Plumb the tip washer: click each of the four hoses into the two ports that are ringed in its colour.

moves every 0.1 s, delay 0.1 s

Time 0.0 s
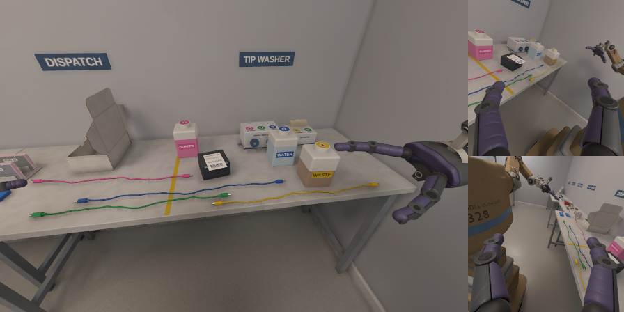C533 R556545306402515488486485598126t500426646i500574647e634551259 L410547296578518560561460432126t500575646i500426647e374505205 E504533

R500499499 L500499499
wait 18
R500497498 L500497499
R500494498e499496502 L500493498e499497499
R500489498e497492503 L501489498e499493498
R500484498e497487503 L501484498e498488499
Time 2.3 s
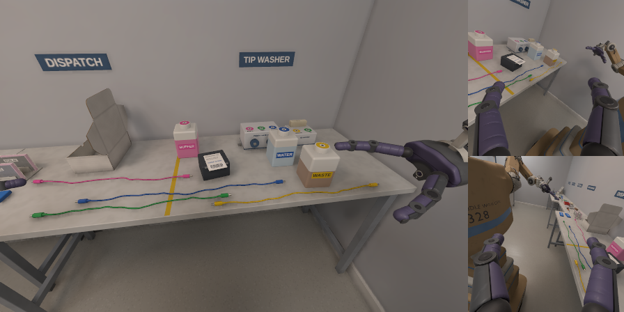C533 R556545306402515488486485598126t500426646i500574647e634551259 L410547296578518560561460432126t500575646i500426647e374505204 E504533

R500480499e497482503 L500480499e498484499
R500476499e497479503 L500476499e498482498
R500472499e497477504 L500472499e499481497
R500475498e497479504 L500475499e499481498
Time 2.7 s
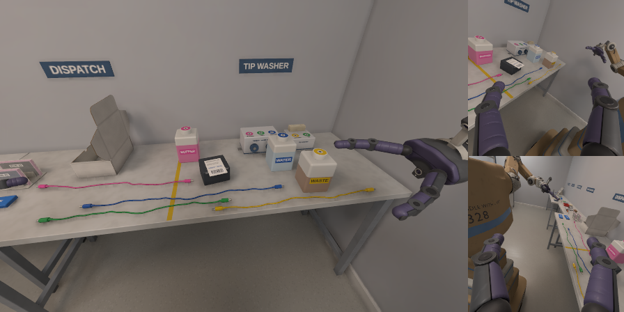C533 R556544307402515488486485598126t500426646i500574647e633552261 L410546297578518560561460432126t500575646i500426647e374507204 E504533

R500476498e497478503 L500476499e499480499
R500478499e498478502 L501477499e498480500
R501478499e498478502 L501477499e499480500
R501479499e498479501 L500479498e498481500
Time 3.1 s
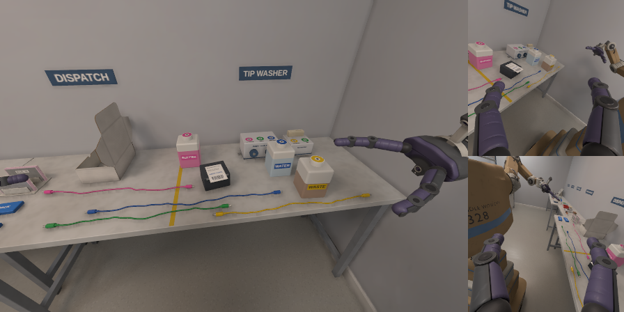C533 R556543308402515488486485598126t500426646i500574647e632551263 L410545298578518560561460432126t500575646i500426647e373507203 E504533

R500478498e498479501 L500479498e498481500
R500477498e498478502 L500477499e498479500
R500476499e498477502 L501475499e499478500
R500476499e498478502 L501476499e499480500
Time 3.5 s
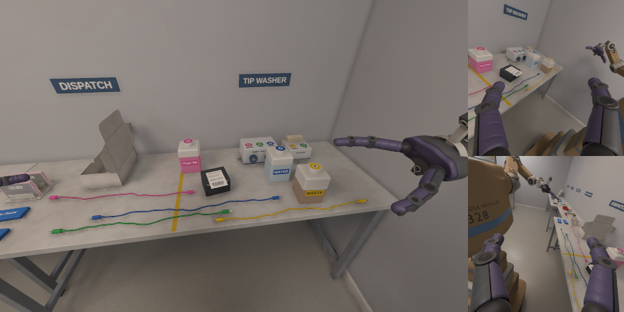C533 R556544308402515488486485598126t500426646i500574647e632553264 L410546298578518560562460432126t500575646i500426647e373509204 E504533

R500477498e499479502 L500477499e499480500
R500479498e499480501 L500479499e498481501
R500478499e499479501 L500478498e499480500
R500479499e499480501 L501479498e499481500
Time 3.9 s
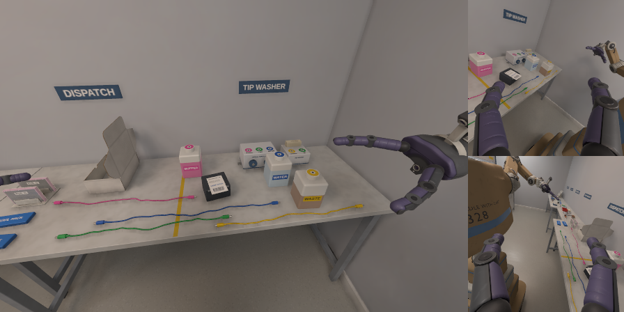C533 R556543309402515488486485598126t500426646i500574647e631553264 L410546299578518560561460432126t500575646i500426647e373509204 E504533

R500479498e498480502 L501478499e499481500
R500478498e498479502 L501478499e498480501
R500477499e498478502 L500477499e499479501
R500477499e498479502 L500477498e499480500
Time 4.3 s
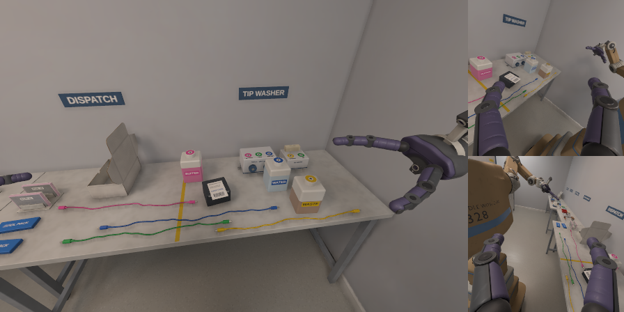C533 R556544309402515488486485598126t500426646i500574647e631553265 L410546299578518560561460432126t500575646i500426647e373510204 E504533

R501478498e499479502 L500478498e499480500
R501478498e499479502 L500477498e499480500
R500479498e499480502 L501479499e499481501
R500480499e498481502 L501480499e499482501
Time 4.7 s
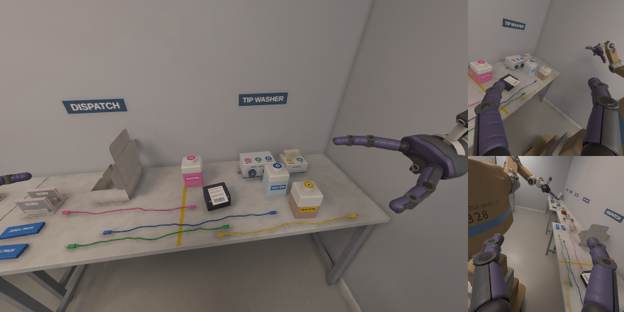C533 R556543309402515488486485598126t500426646i500574647e630553266 L410546299578518560561460432126t500575646i500426647e373510203 E504533

R500482499e498482501 L500482499e498482502
R500487498e499485501 L500486499e497484502
R500493498e498492501 L500492498e498491502
Le499498501
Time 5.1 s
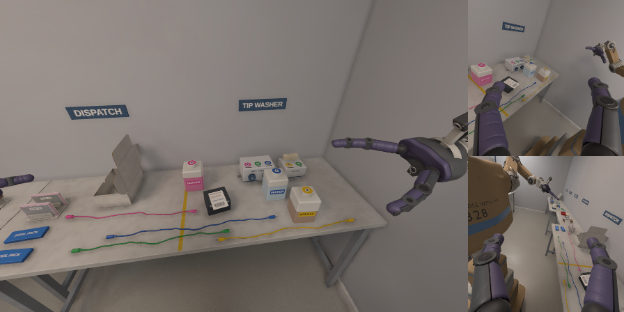C533 R556546309402515488486485598126t500426646i500574647e630554266 L410548299578518560561460432126t500575646i500426647e372510204 E504533

hold
L501498499
hold
hold
B501501500
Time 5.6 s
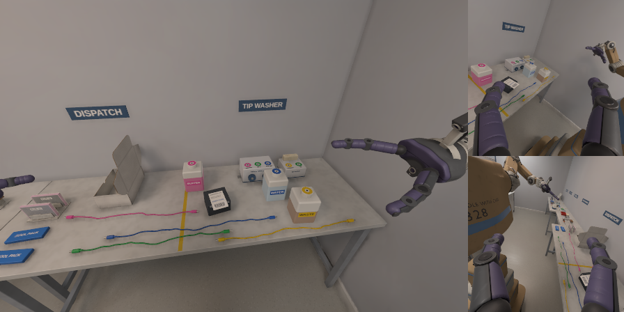C533 R556545309402515488486485598126t500426646i500574647e630554266 L410548299578518560561460432126t500575646i500426647e372510204 E504533

B505505500
R500498499 B511512500
B517519499
B524526499
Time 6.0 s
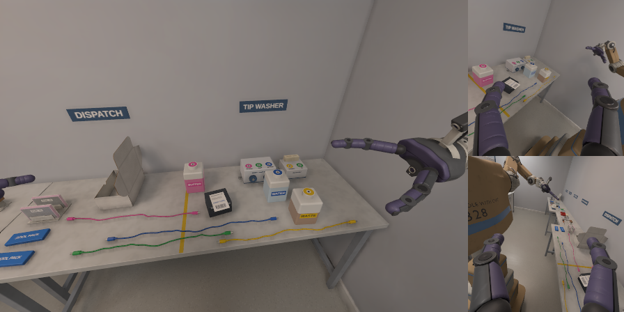C533 R556545310402514488486485598126t500426646i500574647e629554267 L410547300578518560562460432126t500575646i500426647e372510204 E504533

B530533499
B534538499
B538543499
B542546499
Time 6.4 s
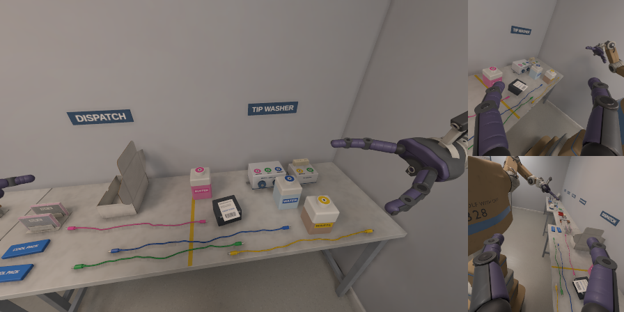C533 R556545310402515488486485598126t500426646i500574647e631554265 L410548300578518560562460432126t500575646i500426647e374510202 E504533

B545549498
B547551498
B548552498
B548553499
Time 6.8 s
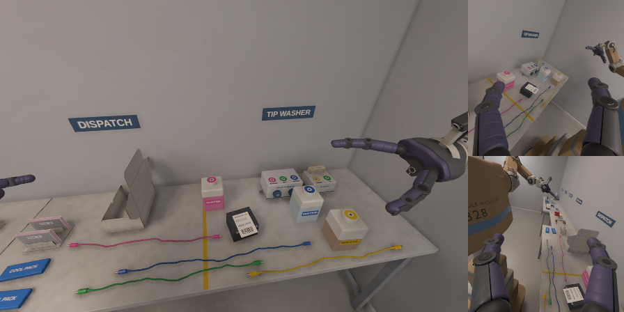C533 R556545310402515488486485598126t500426646i500574647e632553264 L410548300578518560562460432126t500575646i500426647e374510201 E504533

B547552499
B544548499
B541544498
B537541498
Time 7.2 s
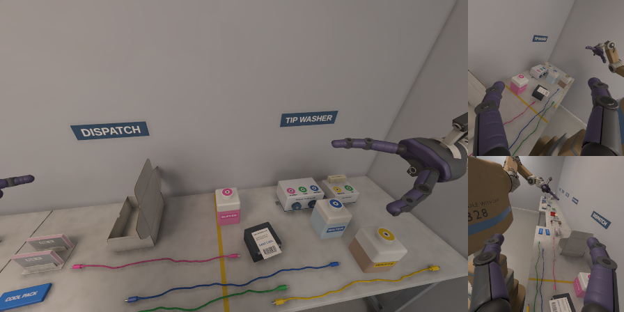C534 R556545309402515488486485598126t500426646i500574647e633554263 L410548299578518560561459432126t500575646i500426647e375510201 E504533

B534537499
B528531499
B521524499
B516518500
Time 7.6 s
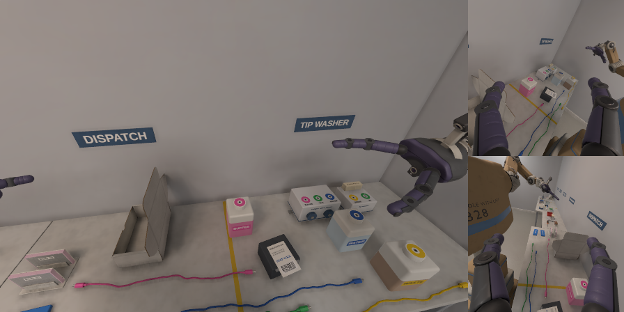C534 R556545309402515488486485598126t500426646i500574647e632554264 L410548299578518560561459432126t500575646i500426647e374510201 E504533

B509510500
hold
R502499497
hold
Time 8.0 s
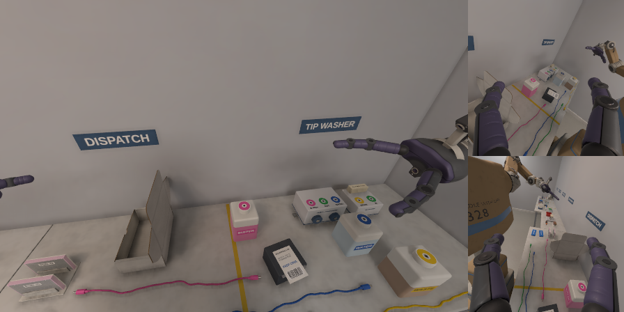C533 R557545309402515488486485598126t500426646i500574647e631554265 L410547299578518560561460432126t500575646i500426647e373509203 E504533

hold
hold
E500505
R501499498 E502526
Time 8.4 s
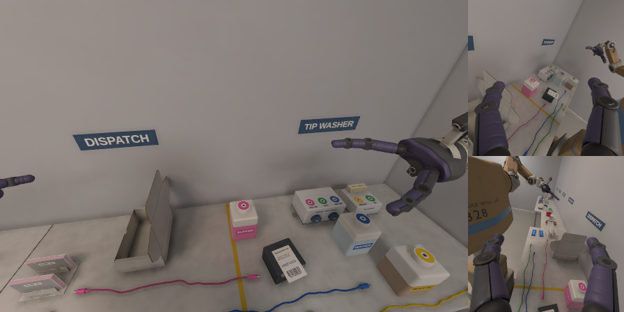C533 R556545309402515488486485598126t500426646i500574647e630554266 L410548299578518560561460432126t500575646i500426647e372510204 E504533

E503557
E505584
E505594
E505582
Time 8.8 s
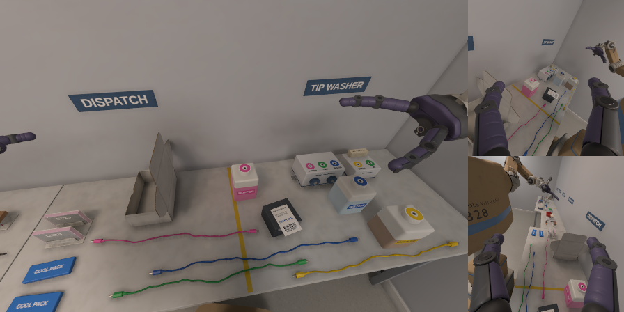C547 R558540311402515490487485598126t500426646i500574647e630548267 L411542304579518559560460431126t500575646i500426647e371504209 E505547

E503553
hold
hold
hold
